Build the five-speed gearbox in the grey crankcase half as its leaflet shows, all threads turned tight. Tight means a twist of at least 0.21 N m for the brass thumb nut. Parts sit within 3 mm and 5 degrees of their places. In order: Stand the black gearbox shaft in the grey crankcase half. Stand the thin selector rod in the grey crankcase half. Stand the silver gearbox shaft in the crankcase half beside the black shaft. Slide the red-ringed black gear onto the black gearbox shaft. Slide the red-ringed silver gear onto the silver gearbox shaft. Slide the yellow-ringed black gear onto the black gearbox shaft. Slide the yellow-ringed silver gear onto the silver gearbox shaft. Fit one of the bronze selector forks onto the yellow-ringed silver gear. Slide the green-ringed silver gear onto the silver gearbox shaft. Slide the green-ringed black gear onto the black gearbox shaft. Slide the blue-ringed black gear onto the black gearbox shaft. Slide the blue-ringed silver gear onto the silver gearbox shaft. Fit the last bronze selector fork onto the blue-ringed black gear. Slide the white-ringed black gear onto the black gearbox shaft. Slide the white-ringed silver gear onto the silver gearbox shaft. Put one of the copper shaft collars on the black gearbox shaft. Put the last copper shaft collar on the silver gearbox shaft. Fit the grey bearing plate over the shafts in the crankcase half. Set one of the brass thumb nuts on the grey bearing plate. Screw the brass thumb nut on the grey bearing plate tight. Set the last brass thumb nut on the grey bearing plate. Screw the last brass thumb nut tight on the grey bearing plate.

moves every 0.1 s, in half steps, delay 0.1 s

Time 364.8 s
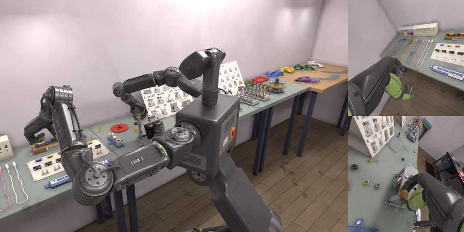C524 R446649579500600500587500548026t515526624i524567625m506567625r490543556l478542551e497586576 L385607441500599517600500499023t517480607i516427608m506456574r490460566l478461560e447599377

Rt500495500i500505500m500505500r500499504l500499503
Rr500498507l500499504
R504498500500486500500r500499504
R504498502500444500500r500501503l501498504e519474511
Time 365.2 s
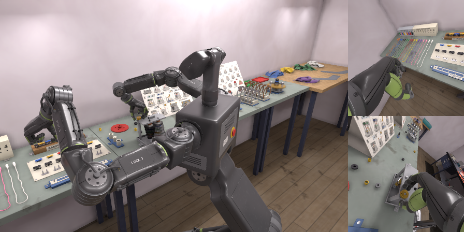C524 R446649579500600500587500549037t515520624i524573625m506573625r490541562l478541555e497586576 L385607441500599517600500499023t517480607i516427608m506456574r490460566l478461560e447599377

R504498502500406500500r500500502
R504498500500390500500t500501500l501499503
R504498500500390500500e556466540
R504498502500390500500r500499502
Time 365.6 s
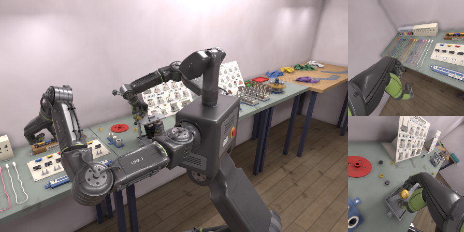C524 R446649579500600500537500593037t515520624i524573625m506573625r490541564l479539558e504579581 L385607441500598517600500499023t517480607i516427608m506456574r490460566l478461560e447599377

R504498502500388500500l500500501
R504500500500388500500e580494553
R504498500500390500500
R504498500500388500500e590514550
